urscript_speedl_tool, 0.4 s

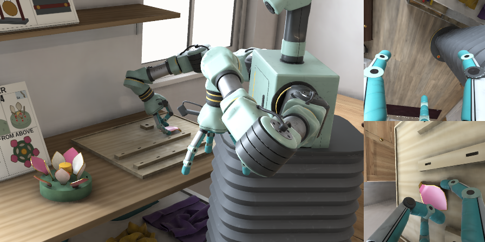R 8 826 2143, 64 77 8, -76 64 -9, 64, tips 0 28 103, 40 23 146, -39 23 146. L 110 573 1253, 0 100 0, -11 0 99, 142, tips 0 82 147, 71 -41 147, -71 -41 147. Base. Camera 862, 2 35 94, 100 -6 0

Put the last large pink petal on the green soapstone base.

speedl(in_tool([0.001, 0.000, -0.001, 0.00, 0.00, 0.00]), a=5) # right
rq_move(163) # right
set_thumb([0.000, 0.000, 0.000]) # right
set_index([-0.029, -0.022, 0.000]) # right
set_middle([0.018, -0.024, 0.003]) # right
speedl(in_tool([0.000, -0.001, 0.000, 0.00, 0.00, 0.00]), a=5) # left
rq_move(0) # left
set_thumb([0.000, 0.000, 0.000]) # left
set_index([0.000, 0.000, 0.000]) # left
set_middle([0.000, 0.000, 0.000]) # left
set_base([0.000, 0.000, 0.000])
